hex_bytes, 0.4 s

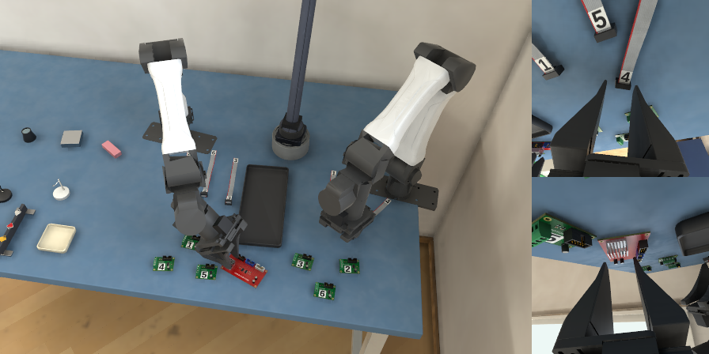R -76 997 582, 63 71 -32, 45 0 90, 30. L 204 1003 666, -10 98 -17, 72 -4 -69, 31. Camera 1028, 0 77 63, 100 0 0

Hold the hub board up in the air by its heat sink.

87381985E87D7D38A29A97EF7FC8358007FE7F9972
